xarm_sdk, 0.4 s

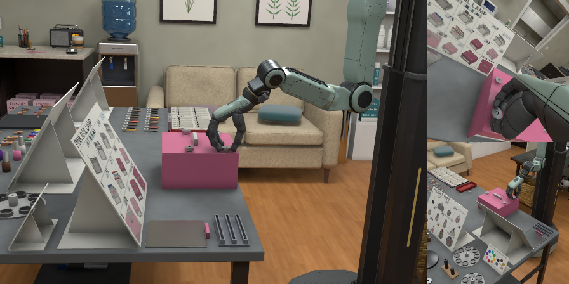R 507 104 136, 0 1 -100, 96 -27 0, 26, tips 16 33 147, 28 76 149, 6 80 149, -16 75 145. Base. Camera 697 1608 577, -10 -96 -27, -100 9 4
arm.set_servo_cartesian([507.4, 104.2, 135.5, 179.9, -0.4, 74.6])
arm.set_gripper_position(192)
arm.move_thumb(15.9, 32.8, 147.2)
arm.move_index(28.2, 76.3, 148.9)
arm.move_middle(5.7, 79.7, 149.2)
arm.move_ring(-16.3, 75.2, 145.3)
base.move(0.0, 0.0, 0.0)

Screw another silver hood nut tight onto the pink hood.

arm.set_servo_cartesian([506.5, 103.1, 131.4, 179.7, 0.1, 84.6])
arm.set_gripper_position(209)
arm.move_thumb(13.9, 31.8, 147.2)
arm.move_index(28.1, 76.9, 148.9)
arm.move_middle(5.8, 81.3, 149.2)
arm.move_ring(-16.3, 75.7, 145.3)
